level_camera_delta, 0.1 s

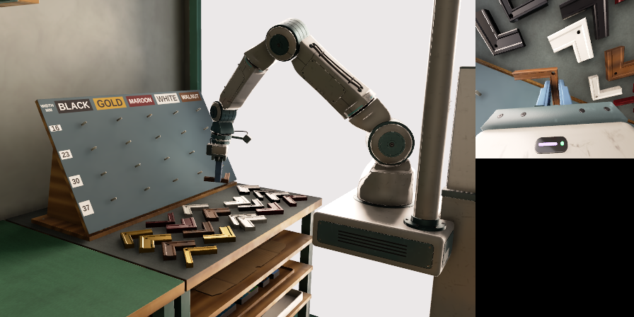R -61 370 1479, -7 100 5, -4 4 -100, 15. Camera 449, 0 20 98, 100 -1 0

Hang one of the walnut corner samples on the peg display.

R503465526502544517485
